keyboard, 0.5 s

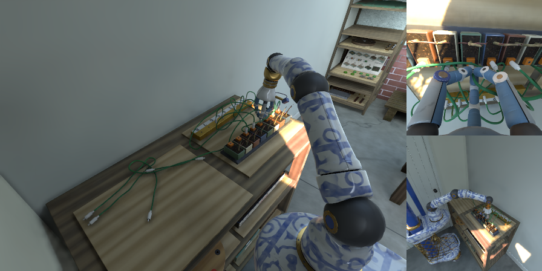R 255 583 866, -12 99 -5, -95 -13 -27, 1, tips 0 -12 146, 6 3 146, -6 3 147. Base. Camera 1537, -2 63 78, 100 3 0

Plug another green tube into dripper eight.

> a3 f7 w2 x1
